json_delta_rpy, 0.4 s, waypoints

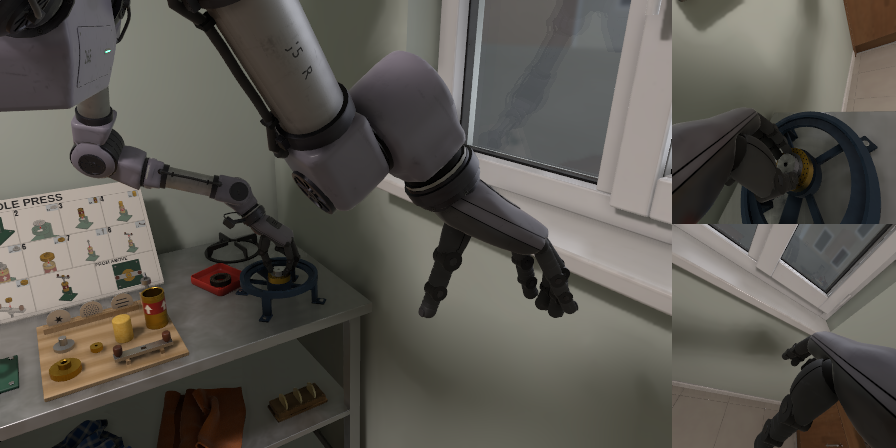R 487 -386 411, 0 0 -100, 100 0 0, 96, tips 15 -12 123, 26 105 124, 5 106 125, -16 106 122, -40 102 103. L 341 382 85, 0 1 -100, -92 39 0, 25, tips 15 -28 124, 22 -66 125, 5 -69 126, -12 -42 56, -28 -40 51. Base. Camera 253 -793 674, 19 91 -37, 98 -21 -1

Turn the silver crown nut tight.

{"right": {"position": {"x": -0.2, "y": -0.4, "z": 0.3}}, "left": {"position": {"x": -1.0, "y": 0.8, "z": 0.0}, "rotation": {"roll": -0.7, "pitch": 0.0, "yaw": -52.1}, "grip": 0.10, "thumb": {"thumb_x": 2.7, "thumb_y": -24.8, "thumb_z": -9.0}, "index": {"index_x": -1.0, "index_y": 11.1, "index_z": -3.6}, "middle": {"middle_x": 0.0, "middle_y": 15.8, "middle_z": -5.9}, "ring": {"ring_x": 0.0, "ring_y": -0.7, "ring_z": -0.6}, "little": {"little_x": 0.3, "little_y": 0.2, "little_z": 0.1}}, "base": {"forward": 0.1, "left": 0.1, "turn_left": 0.0}}
